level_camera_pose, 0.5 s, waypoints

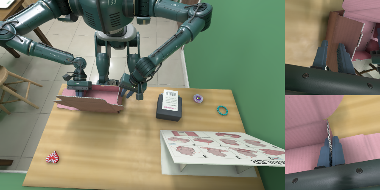R -328 632 289, -4 55 -84, -100 0 6, 2. L -79 563 305, -45 89 -8, -89 -44 10, 20. Base. Camera 670, 1 88 48, 100 -1 0
R418658322496555416400500506002 L480641326455589492411456510020 B500500500

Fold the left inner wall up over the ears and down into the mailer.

R417660322494552415400499506000 L468646323495594467400497506058
